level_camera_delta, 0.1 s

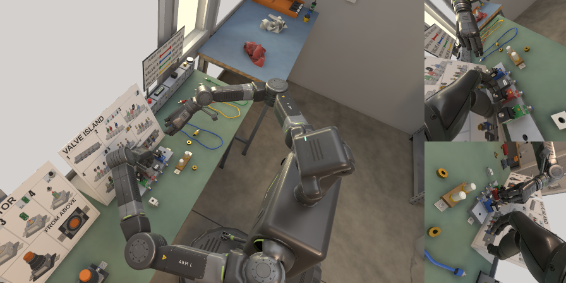R -24 958 767, -47 85 24, -44 1 -90, 28, tips 15 25 124, 24 68 125, 7 69 126, -10 40 66, -21 40 59. L -111 980 568, 1 100 1, -42 1 -91, 26, tips 14 -27 124, 24 -68 125, 6 -68 125, -10 -43 56, -22 -41 51. Base. Camera 1065, 14 79 59, 99 -17 0

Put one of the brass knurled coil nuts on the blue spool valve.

R500500500500500500499t500500500i500500500m500500500r500500500l500500500 L500493500500500500501t501501500i500500500m500500500r500501501l500500500 B500500500
